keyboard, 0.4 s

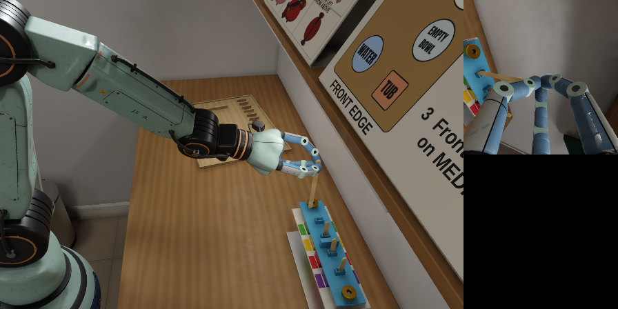R 172 482 583, 94 35 7, 34 -81 -48, 0, tips 0 -7 146, 6 3 146, -8 5 147. Base. Camera 756, 0 62 79, 100 0 0

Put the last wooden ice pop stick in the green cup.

> d18 f10 s15
